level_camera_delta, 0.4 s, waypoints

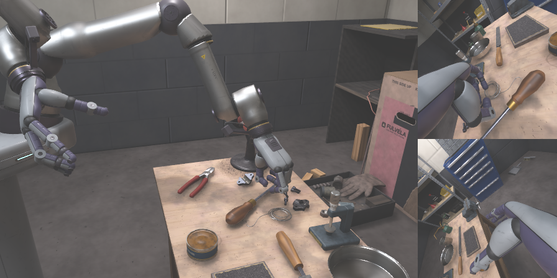R -225 246 575, 89 45 -5, -25 39 -89, 106, tips 16 -12 136, 28 115 137, 6 116 138, -18 116 134. L 159 505 784, -1 100 0, -59 -1 81, 3, tips 17 -33 113, 25 -69 114, 6 -37 98, -11 -30 88. Camera 558, 0 41 91, 100 1 0

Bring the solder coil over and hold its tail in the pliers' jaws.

R500500500 L523520491500500499501t499500500i500500500m500500500r500500500
